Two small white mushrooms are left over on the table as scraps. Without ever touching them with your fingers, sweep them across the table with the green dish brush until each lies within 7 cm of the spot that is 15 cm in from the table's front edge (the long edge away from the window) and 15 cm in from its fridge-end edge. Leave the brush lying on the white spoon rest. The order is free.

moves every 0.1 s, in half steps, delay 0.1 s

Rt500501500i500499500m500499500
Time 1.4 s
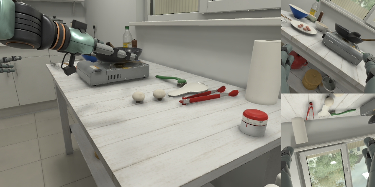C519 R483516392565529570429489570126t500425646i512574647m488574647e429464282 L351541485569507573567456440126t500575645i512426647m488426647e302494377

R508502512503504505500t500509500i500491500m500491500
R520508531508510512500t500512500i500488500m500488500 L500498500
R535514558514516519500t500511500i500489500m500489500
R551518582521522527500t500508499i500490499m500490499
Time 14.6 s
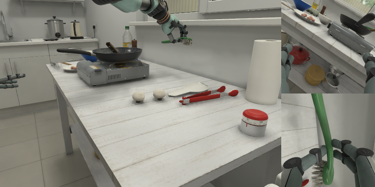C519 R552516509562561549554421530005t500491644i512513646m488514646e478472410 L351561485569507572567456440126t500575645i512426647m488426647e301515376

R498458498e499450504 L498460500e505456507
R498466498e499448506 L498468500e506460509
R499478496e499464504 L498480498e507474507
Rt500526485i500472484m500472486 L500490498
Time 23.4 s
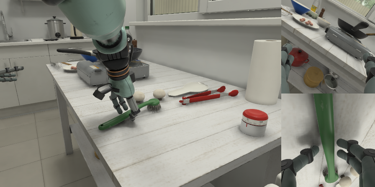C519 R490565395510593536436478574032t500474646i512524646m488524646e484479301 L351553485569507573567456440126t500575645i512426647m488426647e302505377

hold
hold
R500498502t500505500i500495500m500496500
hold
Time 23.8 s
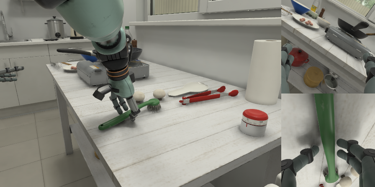C519 R490565395510593536436479574032t500474646i512524646m488524646e483480301 L351553485569507573567456440126t500575645i512426647m488426647e302505377

R500498502t500505500m500496500
Rt500505500i500495500m500496500
R500498500t500505500i500495500m500496500
Rt500505500m500496500
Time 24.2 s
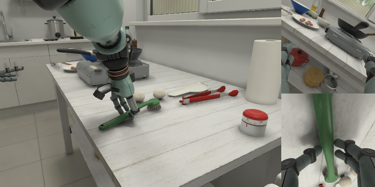C519 R490565396510593536436479574021t500481646i512518647m488519646e483480301 L351553485569507572567456440126t500575645i512426647m488426647e302505377

Rt500500499i500501500m500496500
Rt500502499i500499499m500499500
Rt500514494i500489496m500491497
Rt500527487i500479491m500482492
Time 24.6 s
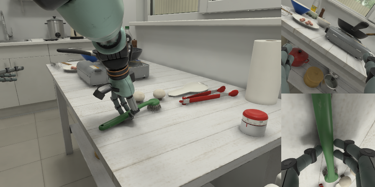C519 R490565396510593536436479574019t500481645i512518647m488517647e483480301 L351553485569507572567456440126t500575645i512426647m488426647e302505377

Rt500534481i500473488m500474488
Rt500532482
Rt500530482i500473487m500475488
Ri500472487
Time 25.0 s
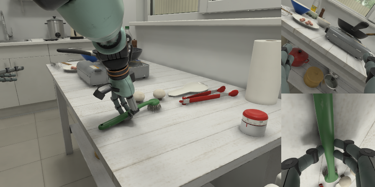C519 R490565396510593536436479574014t500485644i512517646m488516646e483480301 L351553485569507572567456440126t500575645i512426647m488426647e302505377

R500496498
R500480498
R500462500
R500446500
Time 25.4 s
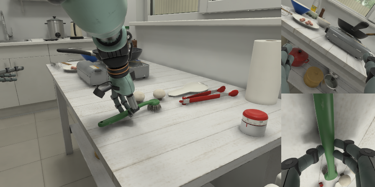C519 R490562396510593536436479574013t500486644i512517647m488515645e485479301 L351553485569507572567456440126t500575645i512426647m488426647e302505377

R500438500
R498446500
R496462499
R498480500
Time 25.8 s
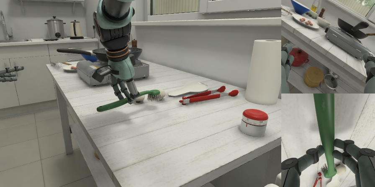C519 R491552396510593536436479574013t500486644i512517647m488515645e499465304 L351553485569507572567456440126t500575645i512426647m488426647e302505377

hold
hold
hold
R493494517502500498500
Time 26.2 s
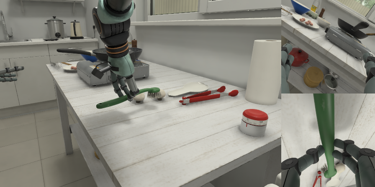C519 R490550396510593536436479574013t500486644i512517647m488515645e502461306 L351553485569507572567456440126t500575645i512426647m488426647e302505377

R484492540504500499500t500529484i500471486
R473488562506502499500
R468486579508504500500
R463484591510504500500
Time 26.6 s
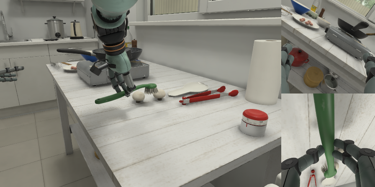C519 R487549405511592539437476574013t500486644i512517647m488515645e492474305 L352553485569507573567456440126t500575645i512426647m488426647e302505377

R463484593510502500500
R467486585508502500500
R470486578508502500500
R478490559506502499500
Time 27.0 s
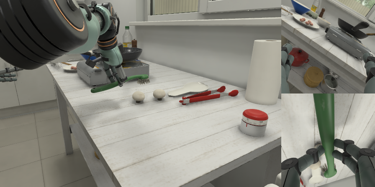C519 R480546424511589544438472573013t500486644i512517647m488514645e469498317 L351553486568507573567456441126t500575645i512426647m488426647e302505377

R484492538504502499500
R493496517
R497496504
R500498498502500500500t500524486i500478490m500482492
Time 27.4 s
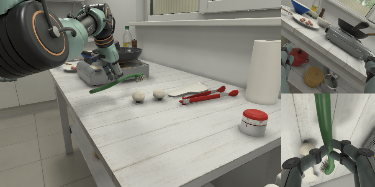C519 R477545431512588546439470573000t500500638i512503641m488504641e459505326 L351553486569507573567456440126t500575645i512426647m488426647e302505377

Ri500486494m500486494
Rt500489508i500507506m500507506
Rt500491507i500504505m500505505
Rt500494506i500502504m500503504
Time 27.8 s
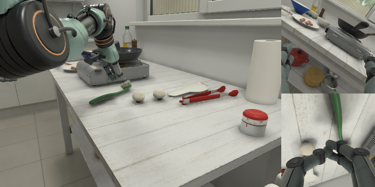C519 R478545431512588547439470573000t500498641i512505644m488506644e459504326 L351553485569507572567456440126t500575645i512426647m488426647e302505377

Rt500499502i500498501m500498501
Rt500502501m500496500
Rt500509495i500492496m500492496
R496500501498498502500t500505497i500496498m500497498
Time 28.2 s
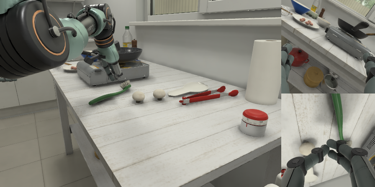C519 R478545431512588547439470573000t500494645i512505647m488506646e459504326 L351553485569507572567456440126t500575645i512426647m488426647e302505377

R491504506491494502500t500492500i500508500m500509500
R486508509489490504500t500481502i500519501m500518502
R484508511487488504500t500479502i500520501m500519502
R484508511487488504500m500514501
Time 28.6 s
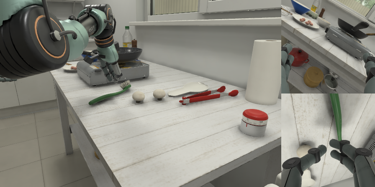C519 R475546433508590542436472572013t500484645i512514646m488515646e457506330 L351553486569507573567456440126t500575645i512426647m488426647e302505377

R483508513487488504500t500493500
R484508511487488504500
R484508511485488505500
R485510511485488505500
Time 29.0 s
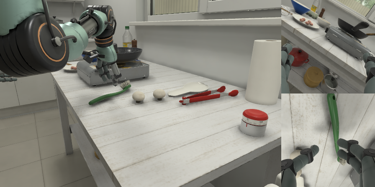C519 R472548435503594534431477568034t500474646i512525647m488525647e454508338 L351553486569507573567456440126t500575645i512426647m488426647e302505377

R483510513487488504500
R484510511487488504500
R484508511487488505500
R484508511487488505500
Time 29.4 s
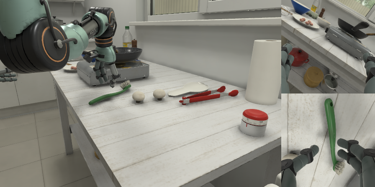C519 R469551438497597524425482564034t500474646i512525647m488525647e451508347 L351553486569507573567456440126t500575645i512426647m488426647e302505377

R483508513487488504500
R485506511487488504500
R488504508489490502500
R491502504493494503500
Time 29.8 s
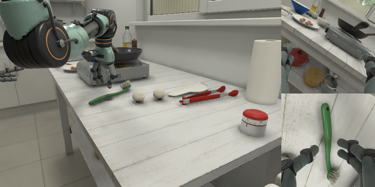C519 R465553440493599514421485559034t500474646i512525647m488525647e449508355 L351553486569507573567456440126t500575645i512426647m488426647e302505377

hold
hold
hold
hold
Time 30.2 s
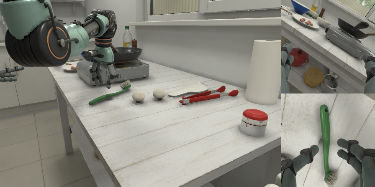C519 R464553441491599512420486558034t500474646i512525647m488525647e449508358 L351553485569507572567456440126t500575645i512426647m488426647e302505377

R500500498
R502500498
R503500496
hold
